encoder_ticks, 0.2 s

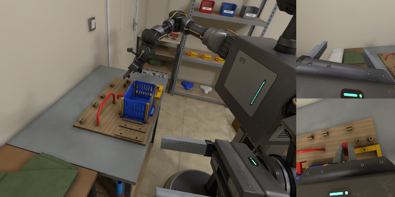R joints 105 60 -117 113 -61 -30 -24, 567 -444 145, 53 -18 -83, -32 -95 0, 15. L joints 16 82 12 142 -40 -31 -89, 509 376 448, 97 -24 -7, -25 -90 -36, 110. Torso joints 782. Base. Camera 569 507 653, -13 -80 -58, -99 9 11
3239,2729,712,3330,1358,1702,1778,15,2230,2984,2185,3660,1597,1693,1040,110,782,0,0,2048

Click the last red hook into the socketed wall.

3233,2650,724,3380,1293,1671,1922,0,2232,2986,2182,3661,1599,1693,1041,110,782,0,0,2048
